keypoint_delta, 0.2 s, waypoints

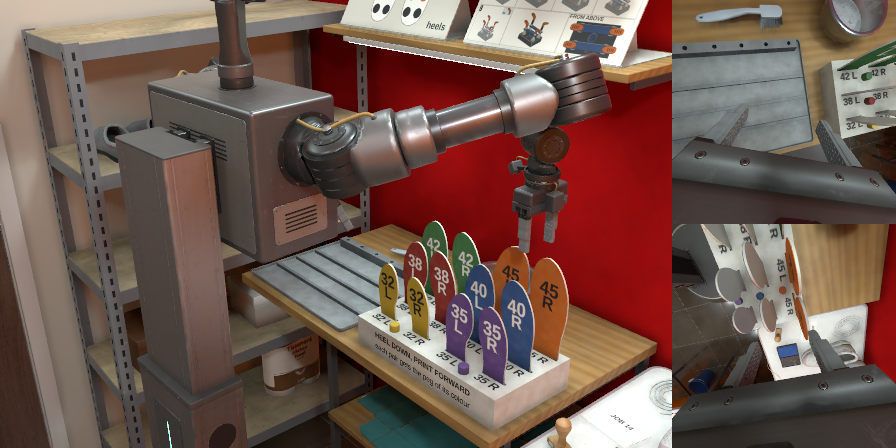R 383 631 1383, 0 100 0, 80 0 60, 66. L -9 750 1812, 45 89 2, 26 -11 -96, 94. Base. Camera 1722, -1 39 92, 100 4 0

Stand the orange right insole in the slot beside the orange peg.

R470490477488500491511500509 L500500499500499500500499501 B500500500
